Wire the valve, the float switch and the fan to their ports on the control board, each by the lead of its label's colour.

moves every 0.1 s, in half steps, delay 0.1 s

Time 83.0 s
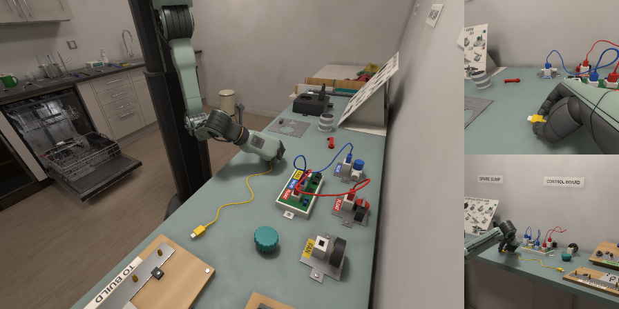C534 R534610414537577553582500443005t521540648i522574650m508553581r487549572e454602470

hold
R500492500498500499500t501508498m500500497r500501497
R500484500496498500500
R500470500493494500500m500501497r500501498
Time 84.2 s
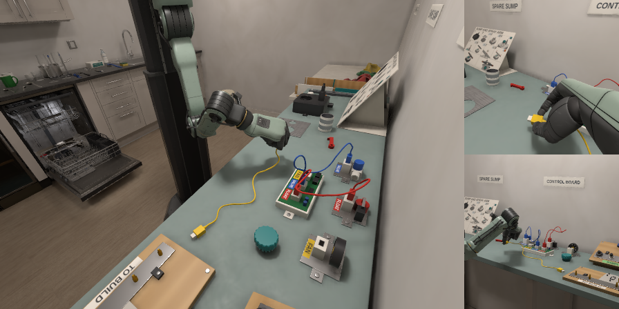C534 R537596407531590530593477471005t520539648i521573650m508554575r487552567e459600461

R509490480471478495500t502512496i502487495
R508488479471478495500t502515495i502485495
R508490479469480494500t503518494i503483494
R509492480469480494500t502520493i503481493
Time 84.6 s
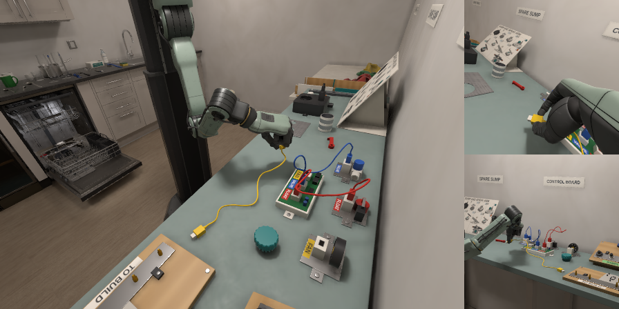C534 R538594403532594515595470490005t521539648i521573649m508554575r487552567e461598457

R509490480469478494500t503522492i504478492
R510490478469478494500t502519494i503481493
R508492479471478495500t502522493i504478492
R508492479470478496500
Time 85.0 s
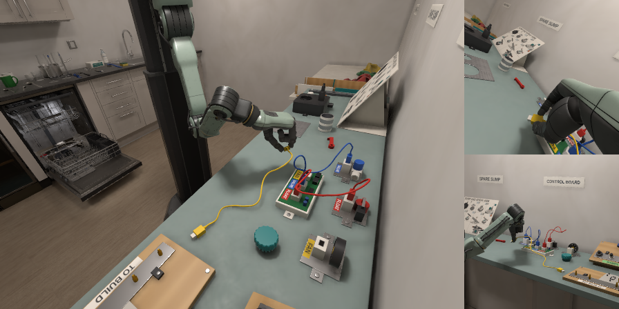C534 R541593397535594499593466514004t521540648i521573649m508554575r487552567e463596453

R508492479468480495500t502519494i503481493
R509492480469480494500t501512496i501487496
R508490479469478494500t502514495i502485495
R508492479471478495500t501508498i501491498
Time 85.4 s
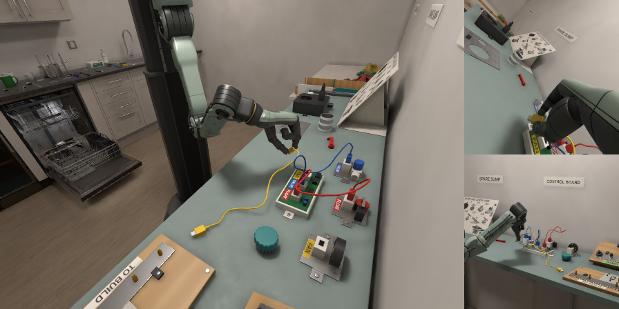C534 R543591392540590483587468537005t521540648i521573649m508554575r487552567e464595450

R508494479471478495500
R508492479469478494500t501509498i502490497
R506492478468478495500t501509498i501491497
R506494478468478495500
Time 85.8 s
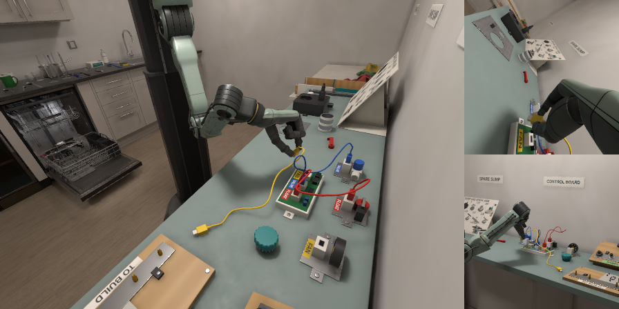C534 R545589387548583470578476558006t521539648i521573650m509554575r487552567e465593447

R509494477471478495500
R509494477471480495500
R506496478471480495500
R507504481472480496500
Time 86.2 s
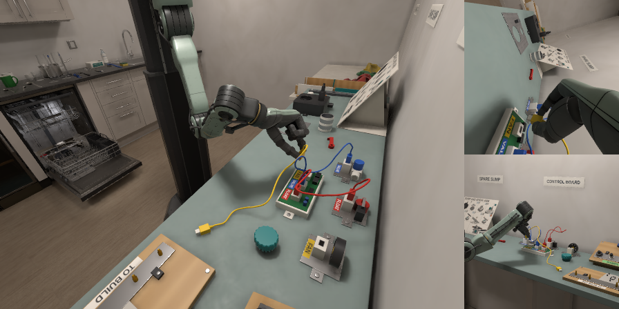C534 R547587381557572461566488574006t521539649i521573650m509554575r487552567e466592444

R510510483475484495500
R511518485481488496500
R510522490487490499500
R508520493491494499500
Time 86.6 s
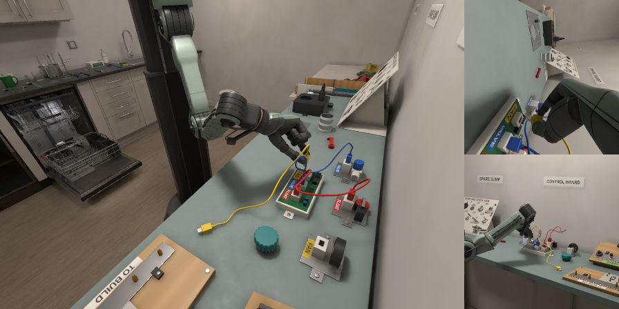C534 R550591378563564457557499582006t521539649i521573650m509554575r487552567e467591444

R505514496494496499500
hold
hold
R500500500
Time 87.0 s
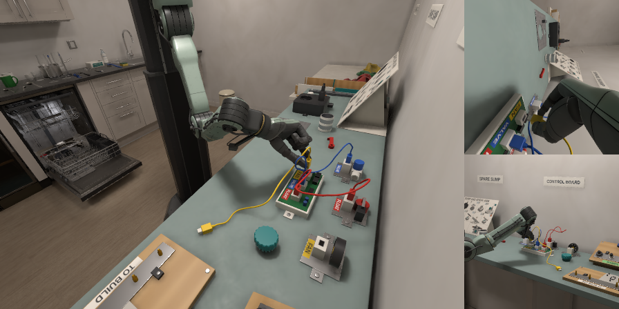C534 R550592377564563456556500583006t521539649i521573650m509554575r487552567e467591444

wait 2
R501504498498496499500
R504508498497492498500
R505508496497492498500
R503508495497492498500
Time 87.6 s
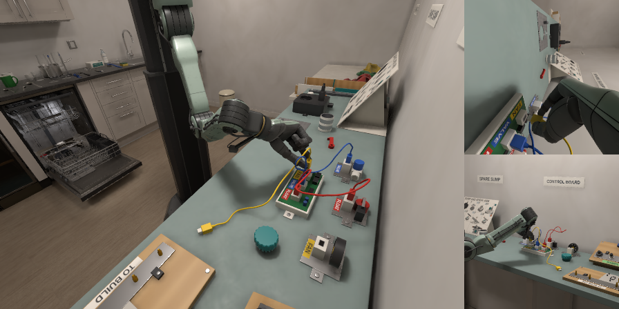C534 R551594377567562458553501585006t521539649i521573650m509554575r487552567e467591443

R499510497
R497512501
R502510501
R505506499499500502500
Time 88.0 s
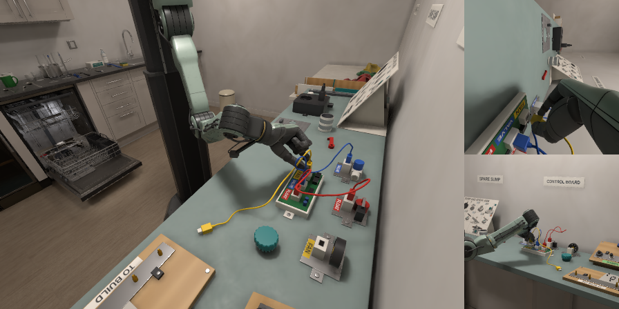C534 R551596376568561459551501586006t521539648i521573650m509554575r487552567e467591443

R503506499
R497508501t499511497i501490497
R498510499501502498500t500513496i502487496
R502510497503504499500t500516495i502485495
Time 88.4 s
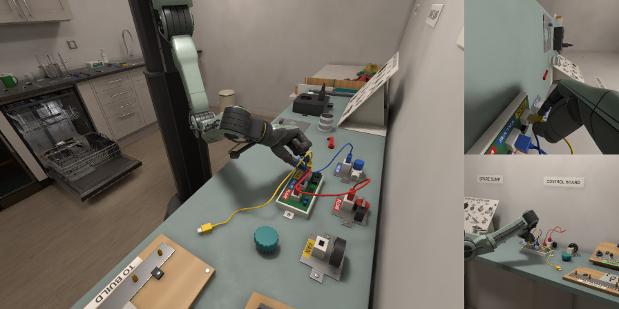C534 R551597376568561459551501586005t520539648i521573650m509554575r487552567e466591444

R502512497503504499500t502518494i503483494
R502514497503504499500t502520493i503480493
Rt503522493i504477492
Rt503523492i504476491
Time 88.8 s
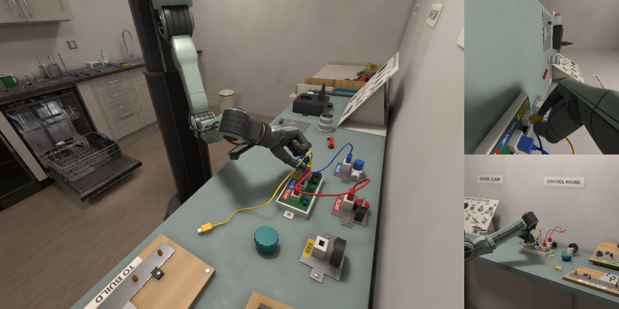C534 R551597376567561458553500585004t519541648i521573650m509554575r487552567e466592444

hold
hold
R502514497t505530487i506467485
R500518496503502499500t506533486i507465484
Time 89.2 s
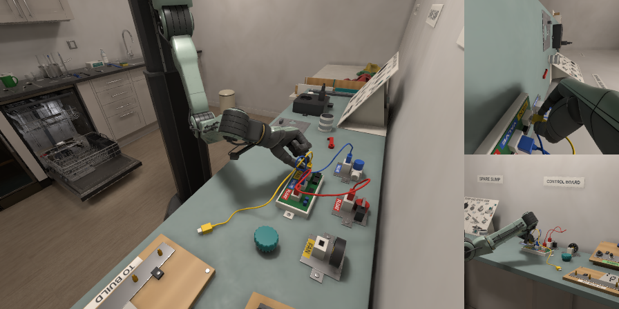C534 R551598376568561458553500585003t518541648i521574650m509554575r487552567e466592445

R499520495
R500524493504500500500i507464483
R500526493
R501526494
